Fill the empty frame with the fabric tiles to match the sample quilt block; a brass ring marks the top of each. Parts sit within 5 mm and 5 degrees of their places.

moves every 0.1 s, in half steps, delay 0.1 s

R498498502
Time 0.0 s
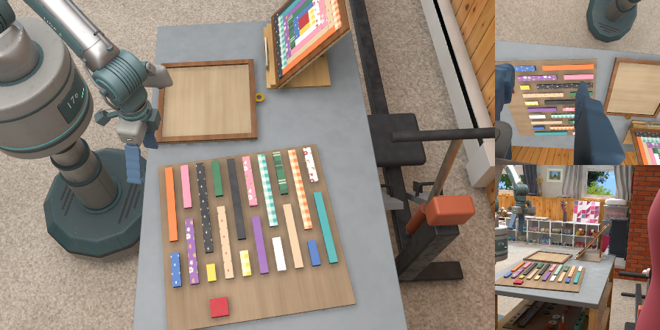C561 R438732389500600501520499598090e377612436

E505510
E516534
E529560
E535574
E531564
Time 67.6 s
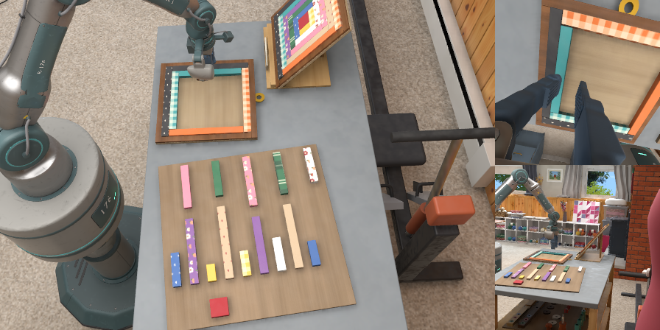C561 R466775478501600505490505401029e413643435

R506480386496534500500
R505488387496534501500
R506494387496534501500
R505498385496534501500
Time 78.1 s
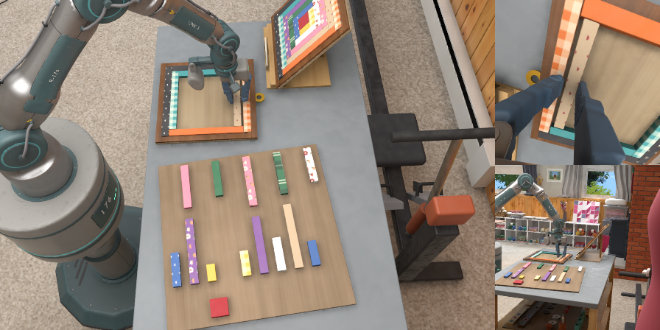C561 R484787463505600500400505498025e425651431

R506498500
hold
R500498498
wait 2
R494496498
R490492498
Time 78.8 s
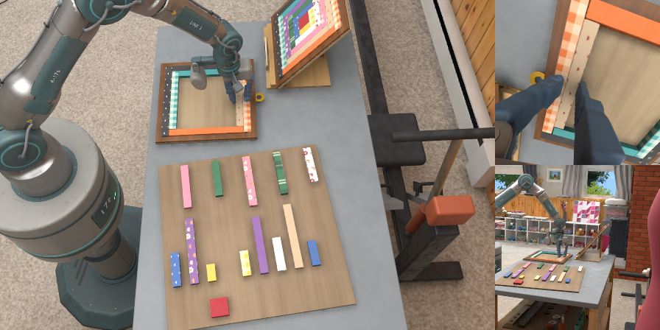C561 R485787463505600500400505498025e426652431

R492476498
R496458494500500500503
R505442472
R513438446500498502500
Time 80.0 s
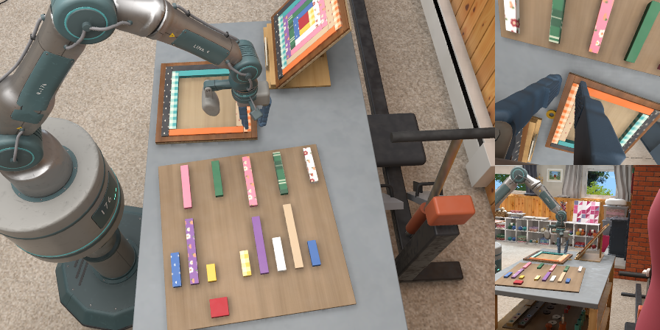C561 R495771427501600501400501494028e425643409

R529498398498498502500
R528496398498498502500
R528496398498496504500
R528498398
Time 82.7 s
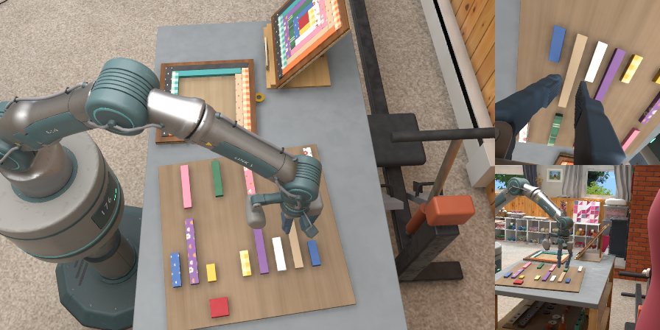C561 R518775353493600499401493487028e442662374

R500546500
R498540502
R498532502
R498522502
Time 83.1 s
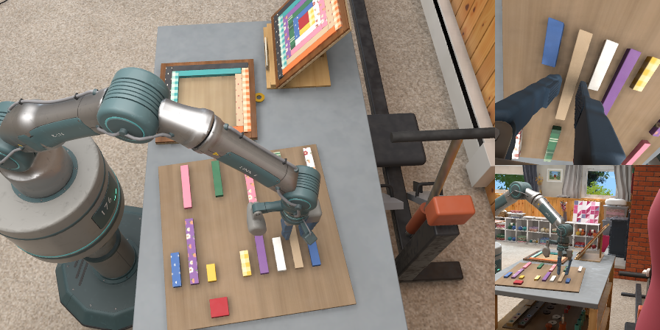C561 R518786353493600499401493487028e445668373

R500512500
R500504500
hold
hold
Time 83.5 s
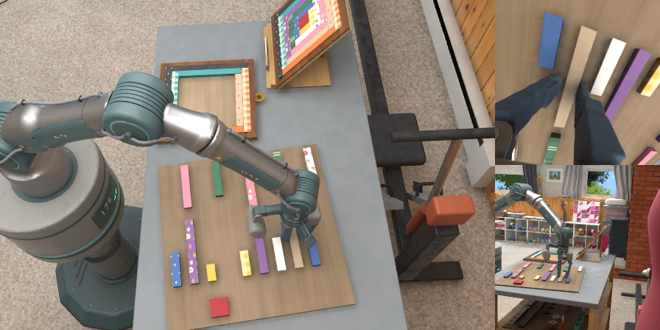C561 R518790353493600499401493487028e447670373

R498498502500500500487
hold
hold
hold
R498494500
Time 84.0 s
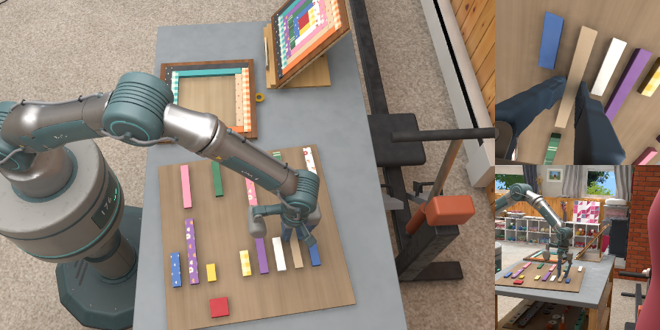C561 R518790353493600499401493488020e447670373

R498476502500500500493
R495458507500504500500
R480452532500514500500
R465458558500528500500
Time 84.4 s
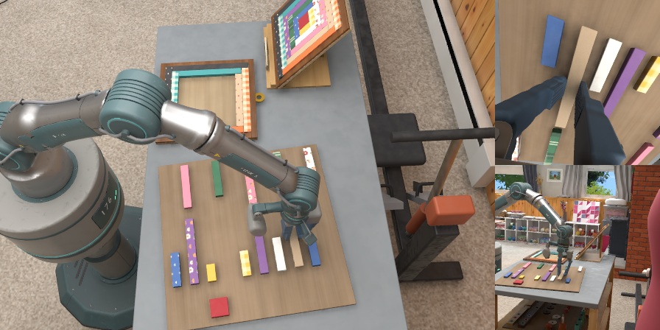C561 R518785354493600499401493489020e445667373

R453470580500538500500
R448484593500544500500
R443494597502548500500
R443496597502548500500
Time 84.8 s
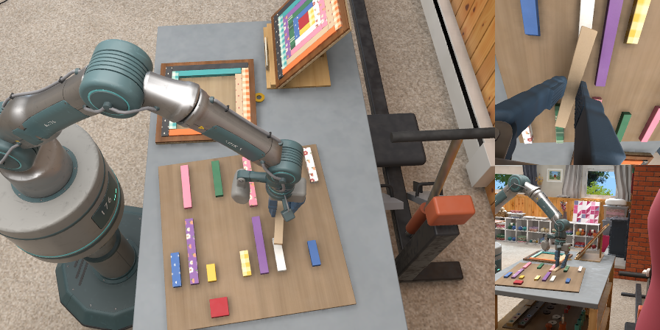C561 R509779369494600500401494515020e439656381

R443498596502548500500
R444498597503548501500
R444498597503548501500
R444496597503548501500
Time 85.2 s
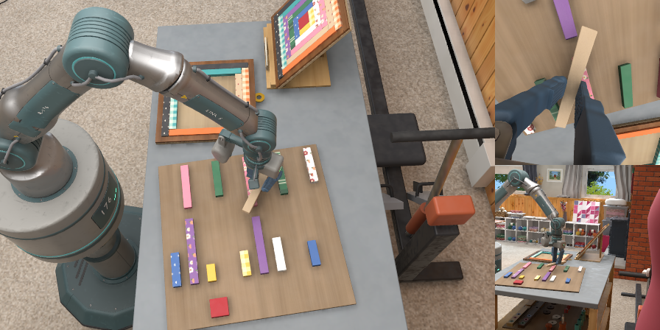C561 R497779390495600502413494549020e433648391

R443496597503548501500
R444496595502548499500
R444498597501548499500
R444498597503548500500
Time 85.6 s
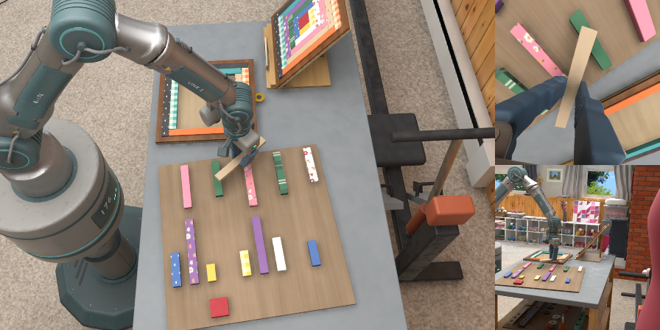C561 R486779411496600504436494577020e426642401

R443498595502548501500
R444498594502548501500
R446496594503546499500
R447498590504544499500
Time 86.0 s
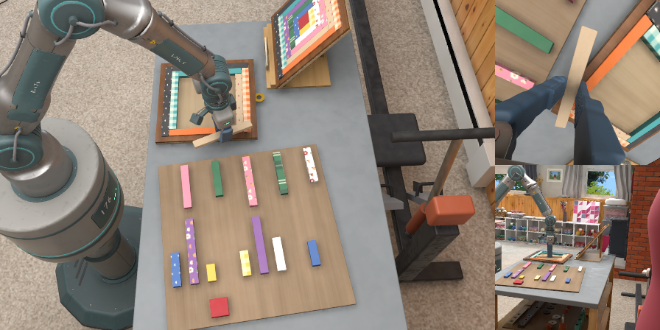C561 R474780432498600505468495594020e420639412

R453502577504538501500
R465504561502530500500
R476510538502516500500
R487514517502506500500
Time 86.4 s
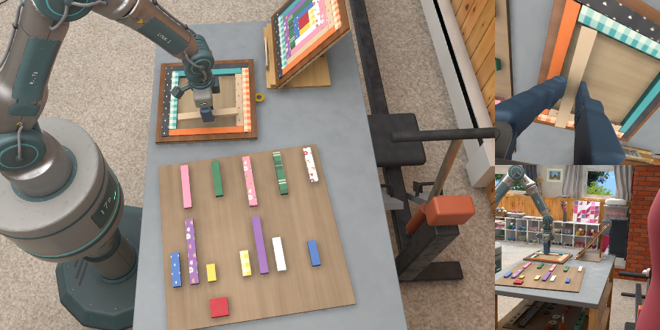C561 R465780449500600505495495600020e415638420

R496510504
R498502500
hold
hold
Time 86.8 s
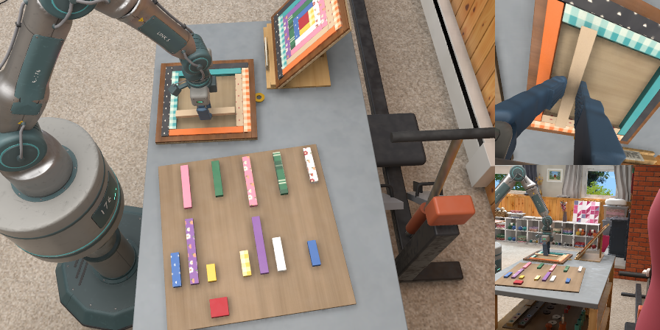C561 R463783451500600506498494600020e415639422

hold
hold
R498496496
hold
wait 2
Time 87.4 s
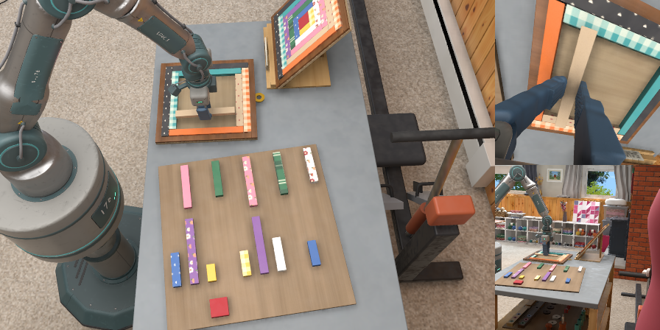C561 R463783451500600506498494600020e415639422

R500506492496500496500
R500514488492502492500
R498514492
R496510496
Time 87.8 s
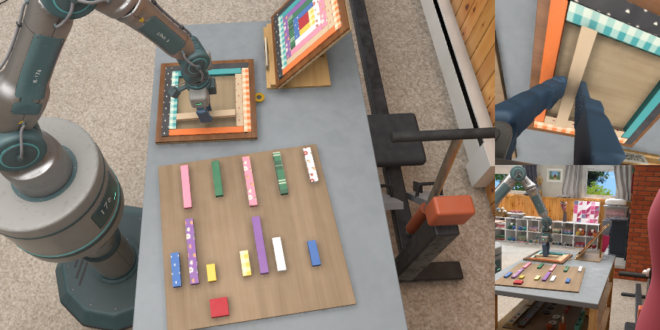C561 R463785450503600503499497600020e416640423

R496506496
R496506498500500502500
R496510498500500506500
R496514498500500506510
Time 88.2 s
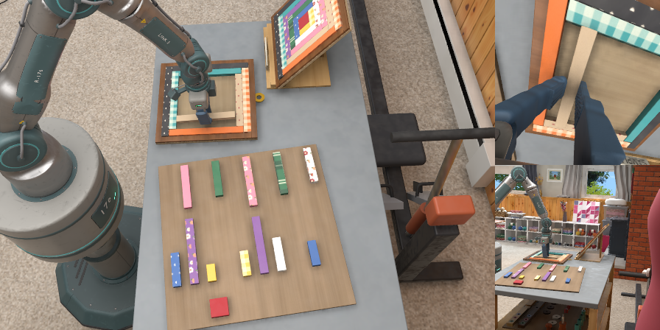C561 R463787449502600502499498600020e417641424

R498510498500500504505
hold
hold
hold
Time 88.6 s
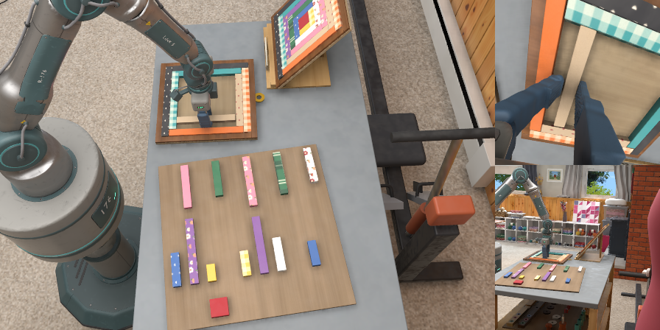C561 R463789449500600502499498600025e419643425

R498492500492500500500
R498486498484500500500
R498488488
R498494474496500498500
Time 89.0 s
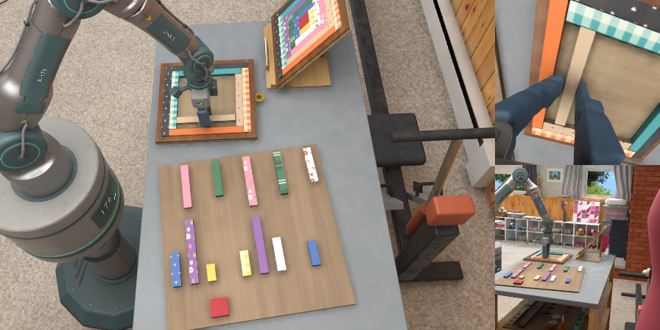C561 R463788449500600495499505600025e418643426

R499498470
R498498478
R498498486
R498496492
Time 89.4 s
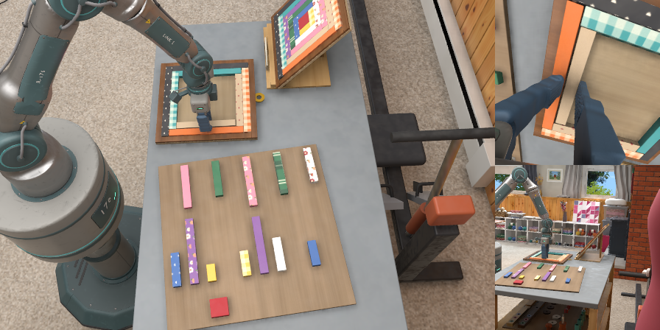C561 R463788444500600495499505600025e418642424

hold
hold
R498498498
hold
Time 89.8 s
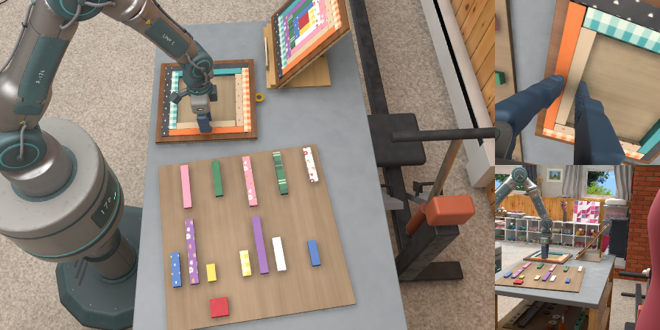C561 R463787444500600495499505600025e418642424

hold
R498496502
R498490506
R498474504
R498456494500504500500
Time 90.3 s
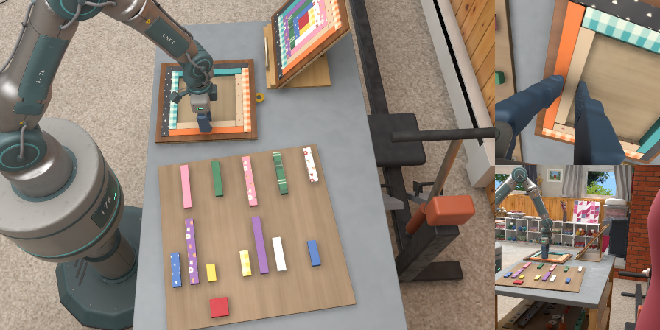C561 R463787444500600495499505600025e418642424

R497442468502516500500
R494440440504530500500
R493452412504542500500
R494468398502546500500
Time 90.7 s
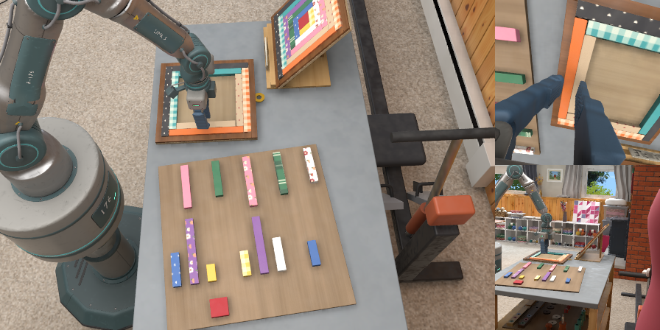C561 R463776438500600496510504599025e411635417

R494480391502546500500
R494488390502546499500
R492494388504546499500
R493496388501546497500
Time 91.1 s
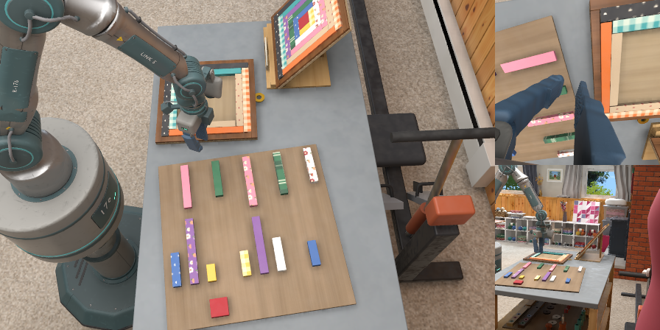C561 R462772416499600499543501590025e407630404

R493498388501546497500
R494498387500546497500
R493500386500546497500
R494500387500546497500
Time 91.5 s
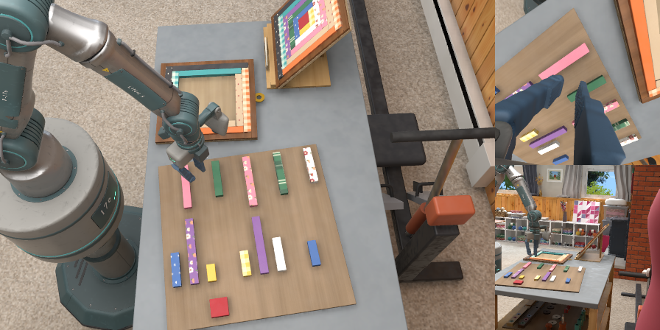C561 R461771392501600502571498570025e405628392

R496498387500546497500
R496498387500546497500
R494500390499544497500
R494500395499542497500
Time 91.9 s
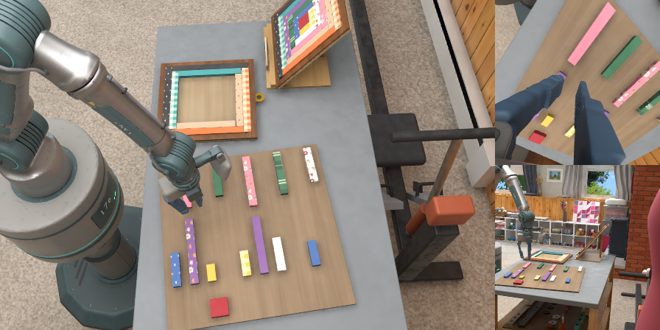C561 R460771365504600503592495538025e404629378

R496502409497538497500
R496504426497530497500
R498512454498518500500
R500516478498506500500
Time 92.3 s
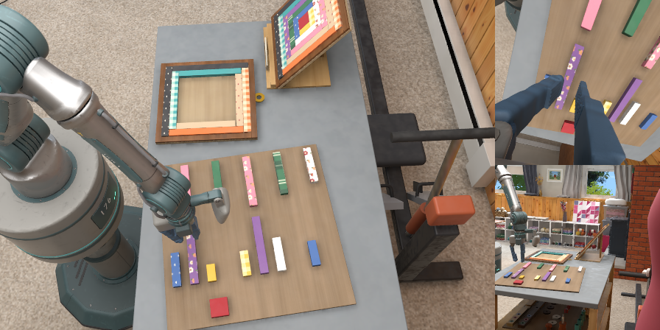C561 R459772349507600502599493515025e404630372

R499510492
R498502500498500500500
hold
hold
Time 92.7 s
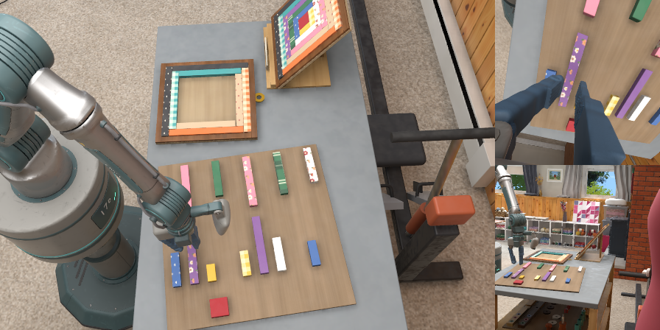C561 R459774345507600501599493512025e406632370

hold
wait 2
R499498504
hold
hold
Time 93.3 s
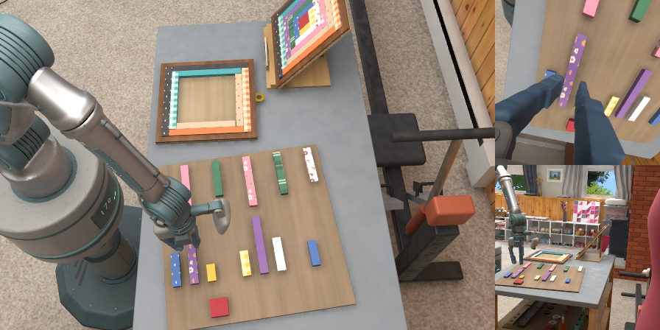C561 R459774346507600501599493512025e406632370

hold
R496516501
R496536501
R498546502
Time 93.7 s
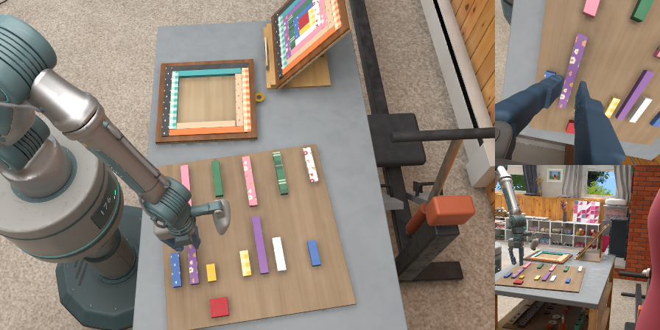C561 R459777346507600501599493512025e407632370

R500546502
R498540502
R498532502
R498522502
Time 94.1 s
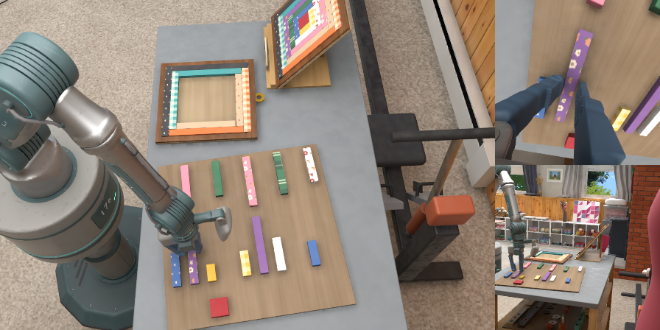C561 R459787346506600501599493512025e414638366

R498512502
R498504502
hold
hold
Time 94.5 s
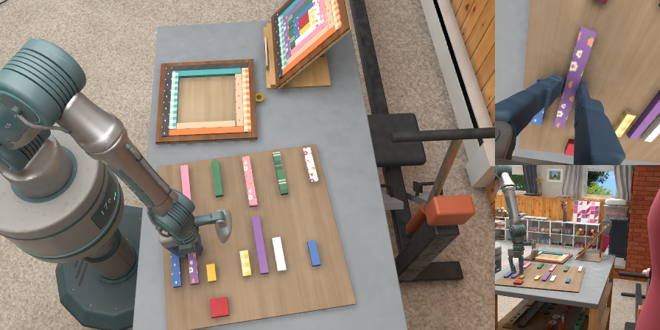C561 R459790346507600501599493512025e417640365

R500498502500500500490
hold
hold
hold
R498494502
